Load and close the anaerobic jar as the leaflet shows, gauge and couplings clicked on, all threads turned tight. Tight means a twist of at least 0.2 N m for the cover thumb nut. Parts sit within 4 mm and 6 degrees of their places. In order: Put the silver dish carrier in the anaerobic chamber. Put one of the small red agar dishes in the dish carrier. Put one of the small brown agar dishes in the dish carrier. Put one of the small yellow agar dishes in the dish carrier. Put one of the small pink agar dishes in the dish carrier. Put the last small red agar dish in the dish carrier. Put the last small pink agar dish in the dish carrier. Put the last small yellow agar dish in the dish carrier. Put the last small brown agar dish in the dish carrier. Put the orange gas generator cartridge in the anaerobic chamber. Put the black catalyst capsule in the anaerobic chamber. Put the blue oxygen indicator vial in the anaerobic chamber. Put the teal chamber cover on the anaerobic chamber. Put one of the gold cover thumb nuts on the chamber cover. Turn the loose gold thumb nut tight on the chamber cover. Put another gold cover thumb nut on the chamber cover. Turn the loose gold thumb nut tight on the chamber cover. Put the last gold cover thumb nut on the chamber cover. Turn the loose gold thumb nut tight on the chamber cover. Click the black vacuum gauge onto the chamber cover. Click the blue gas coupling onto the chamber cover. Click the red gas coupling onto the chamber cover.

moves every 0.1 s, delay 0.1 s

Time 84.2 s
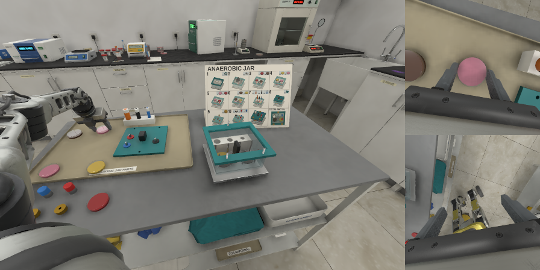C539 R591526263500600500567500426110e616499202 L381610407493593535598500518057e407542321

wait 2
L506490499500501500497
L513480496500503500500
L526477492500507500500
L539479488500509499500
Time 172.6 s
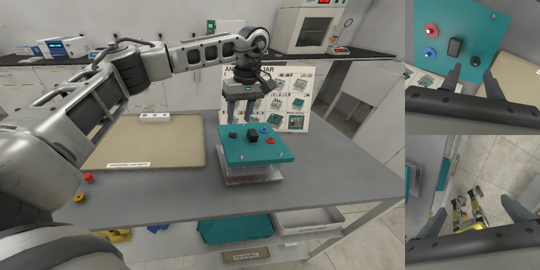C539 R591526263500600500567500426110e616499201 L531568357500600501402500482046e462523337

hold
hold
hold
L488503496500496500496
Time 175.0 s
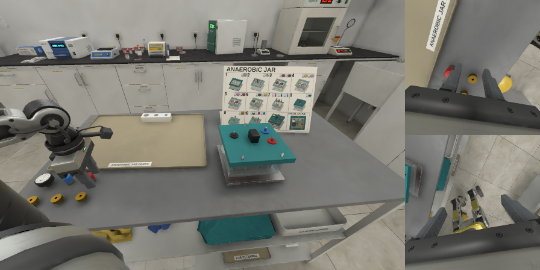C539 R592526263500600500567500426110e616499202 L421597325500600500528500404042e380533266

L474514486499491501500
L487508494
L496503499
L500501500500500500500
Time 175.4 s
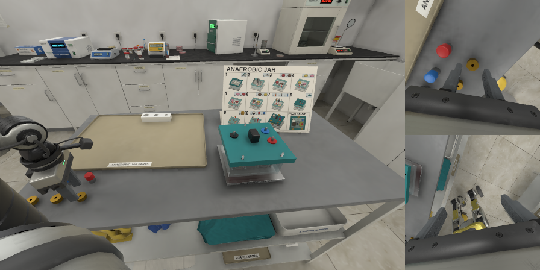C539 R592525263500600500567500426110e616499202 L409603318500600500542500409042e380532254

hold
L500501500
L501509500
L501518500
L501519501
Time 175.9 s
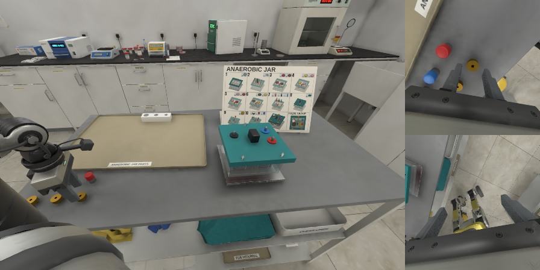C539 R592525263500600500567500426110e616499202 L409605318500600500542500409042e380532254

L500515501501499500500e499504504
L500508500e499503500
Le501502500
hold
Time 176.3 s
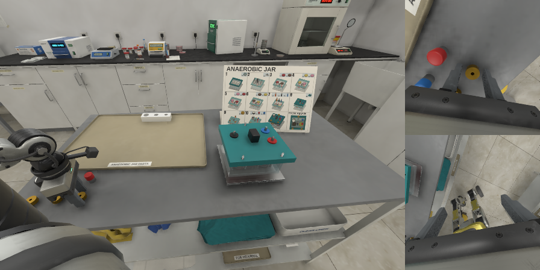C539 R592525263500600500567500426110e616499202 L409611318500600500543500410042e380533256

hold
L500500500500500500480
hold
hold
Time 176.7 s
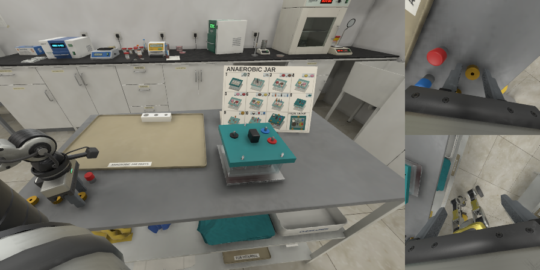C539 R592525263500600500567500426110e616499202 L409611318500600501543500410040e380533256

hold
hold
L500500500500500500497
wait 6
L506492502500498500504
L514482504500495500500
L529477510500490500500
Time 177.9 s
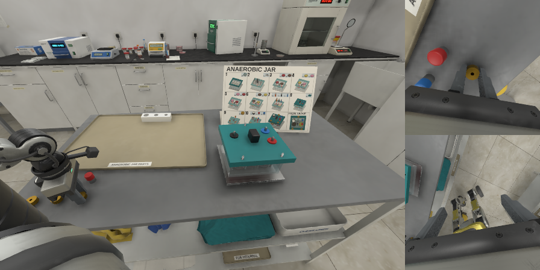C539 R592525263500600500567500426110e616499202 L410610318500600501544500410024e380533256

L544476517499486500500e499507539
L552478524499483500500e501508554
L553480527500480500500e507505562
L555482525500478500500
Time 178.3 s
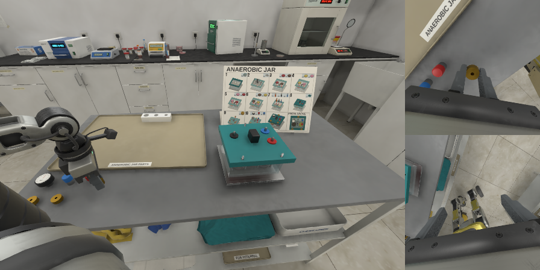C539 R592526263500600500567500426110e616499202 L427600325500600500560500420024e380535271

L557483523500477500500
L559485518500475500500
L561485513501474499500
L562485507501474499500
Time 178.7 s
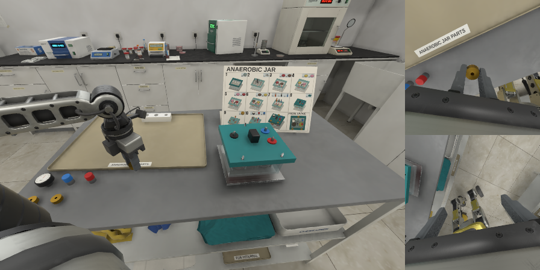C539 R592526263500600500567500426110e616499202 L452593335499600499584500445024e389534300

L562485501500474499500
L562486496500474500500
L562485492500473500500e550486540
L561484490500473499500e555485534
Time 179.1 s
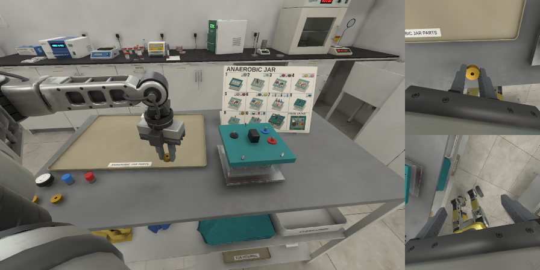C539 R592526263500600500567500426110e616499202 L479586335499600500598501481024e408531322

L560483490500473499500e557487528
L561485491500474499500e561489523
L562485495500474500500e562488517
L562485499500475500500e563487510
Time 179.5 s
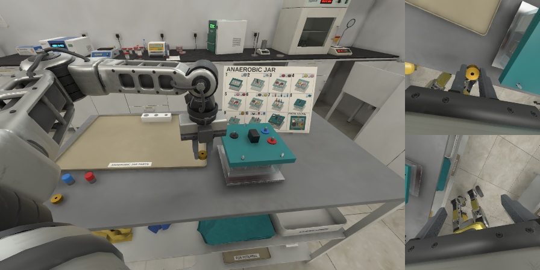C539 R592526263500600500567500426110e616499202 L505580331500600500598500521024e433525335

L562485502500476499500
L562486504500477499500
L562487506500479499500
L562489507501481499500
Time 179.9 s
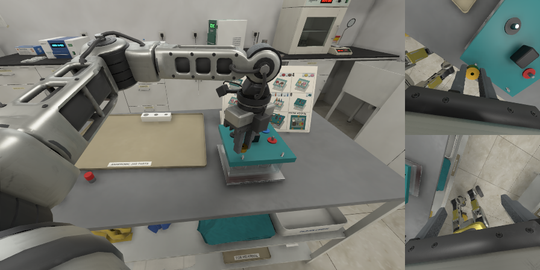C539 R592525263500600500567500426110e616499202 L532572331500600499584501554024e461519337

L559491507501482499500
L547496506501486499500
L532501504501491499500
L516502503
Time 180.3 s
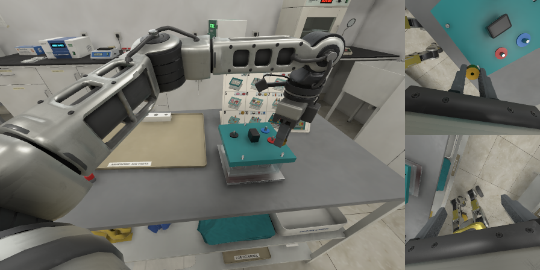C539 R591525263500600500567500426110e616499202 L557569333500600500567500574024e485518330

L504501502500499500500
hold
L499500501
L500501501
